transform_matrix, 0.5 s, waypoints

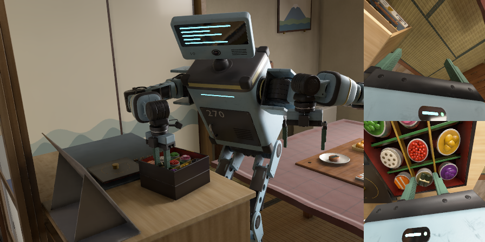R 569 -12 110, -1 -1 -100, 12 99 -1, 43. L 355 446 188, 0 0 -100, -25 97 0, 110. Base. Camera 1525 824 613, -77 -59 -26, -59 80 -6
right matrix: -0.993 0.121 -0.014 0.569 0.121 0.993 -0.005 -0.012 0.013 -0.007 -1.000 0.110; gripper: 0.043
left matrix: -0.969 -0.248 0.003 0.355 -0.248 0.969 0.004 0.446 -0.004 0.003 -1.000 0.188; gripper: 0.110
base: 0.000 0.000 0.000

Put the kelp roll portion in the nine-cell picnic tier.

right matrix: -0.993 0.121 -0.013 0.568 0.121 0.993 -0.004 -0.011 0.012 -0.006 -1.000 0.101; gripper: 0.040
left matrix: -0.969 -0.248 0.001 0.356 -0.248 0.969 0.005 0.445 -0.002 0.004 -1.000 0.189
base: -0.001 0.000 0.000
